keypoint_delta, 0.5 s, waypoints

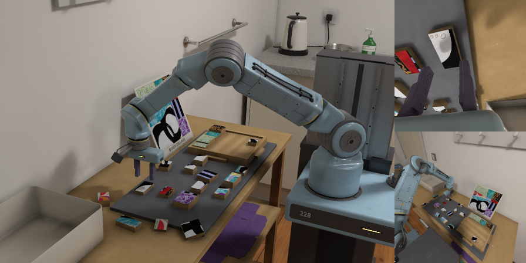R -159 693 1367, 1 100 0, -91 0 40, 40. Camera 757, 1 37 93, 100 -3 0

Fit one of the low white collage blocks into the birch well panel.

R499530496498501498498500498
